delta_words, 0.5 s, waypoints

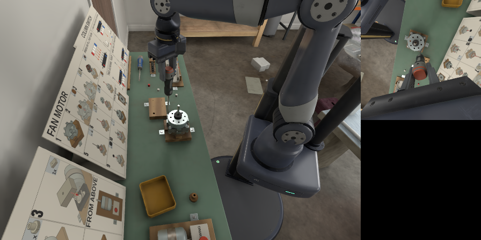R -23 394 551, 0 100 0, -73 0 -68, 30. Base. Camera 652, 4 75 67, 100 -5 0

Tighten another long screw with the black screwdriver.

R right 4 down 12 away 2 cw 39 close 9 B500500500
